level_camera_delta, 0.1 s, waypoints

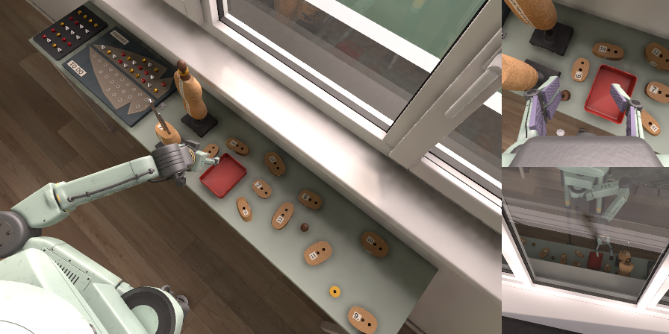R -171 888 425, 15 87 47, 93 3 -36, 85. Base. Camera 1006, -2 92 40, 100 2 0

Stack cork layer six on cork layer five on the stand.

R506511517501458500500 B501500500
